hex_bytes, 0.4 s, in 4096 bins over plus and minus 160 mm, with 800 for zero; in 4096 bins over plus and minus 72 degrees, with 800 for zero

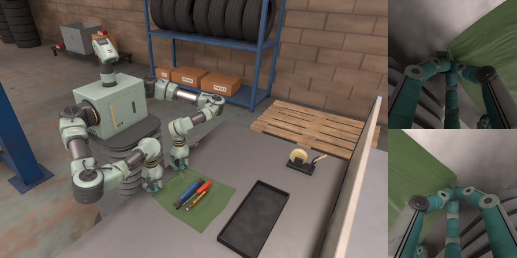R -189 834 800, 0 100 1, -80 -1 60, 2, tips 0 -6 148, 8 6 147, -9 6 147. L -78 835 944, 0 100 0, 80 0 -60, 1, tips 0 5 146, 8 -6 146, -9 -7 147. Base. Camera 854, -1 54 84, 100 1 0

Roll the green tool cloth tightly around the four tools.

80B72F61E800800800AD380086878078D7C674886C7BD7418048B0614800800800B2F800800800800800800800800800800800800
